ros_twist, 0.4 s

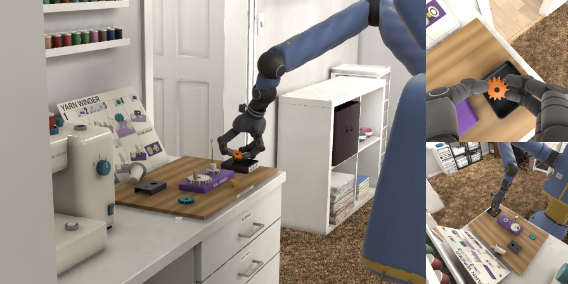R 810 -164 845, 50 -9 -86, -43 -89 -15, 28, tips 0 -26 158, 15 24 159, -15 25 160. Camera -576 1587 1426, 63 -74 -23, -76 -65 0

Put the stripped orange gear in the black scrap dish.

twist: {linear: {x: 0.012, y: 0.002, z: -0.011}, angular: {x: -0.02, y: -0.03, z: 0.03}}
gripper: {position: 0.013}
thumb: {thumb_x: 0.000, thumb_y: 0.000, thumb_z: 0.000}
index: {index_x: 0.000, index_y: 0.000, index_z: 0.000}
middle: {middle_x: 0.000, middle_y: 0.000, middle_z: 0.000}
